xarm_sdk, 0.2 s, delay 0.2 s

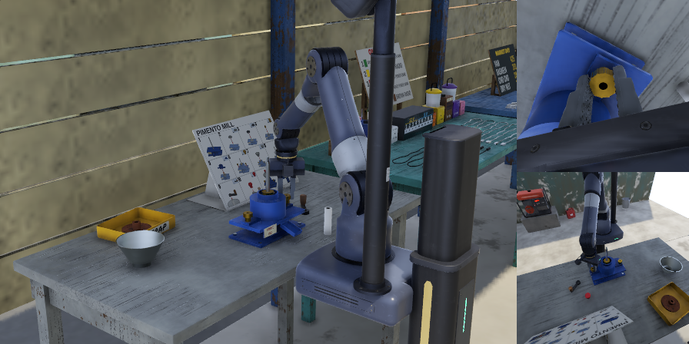R 479 -212 97, 0 0 -100, -70 -71 0, 25. Base. Camera -799 1441 817, 62 -73 -29, -77 -64 -1
arm.set_servo_cartesian([479.2, -211.9, 97.2, 180.0, 0.0, -44.7])
arm.set_gripper_position(193)
base.move(0.0, 0.0, 0.0)

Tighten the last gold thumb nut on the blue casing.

arm.set_servo_cartesian([477.1, -210.2, 95.6, 179.5, 0.1, -41.8])
arm.set_gripper_position(286)
